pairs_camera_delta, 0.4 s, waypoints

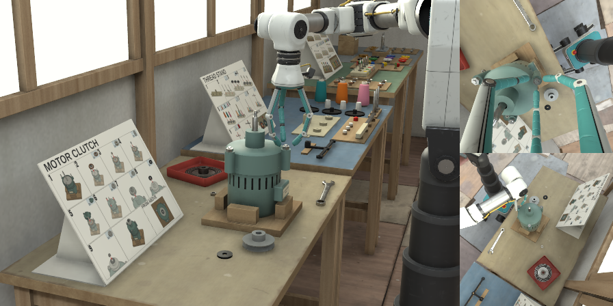R 146 -33 1701, -1 95 30, 16 29 -94, 35, tips 0 -25 200, 20 12 199, -20 12 199. Base. Camera 696, 1 -96 -29

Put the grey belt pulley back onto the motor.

position x=-6 y=-30 z=-25 rotation rx=-0.1 ry=-7.4 rz=-2.2 grip=+9 thumb thumb_x=+0 thumb_y=-4 thumb_z=+0 index index_x=+4 index_y=+2 index_z=+0 middle middle_x=-4 middle_y=+2 middle_z=+0 | base forward=+0 left=+0 turn_left=+0.0
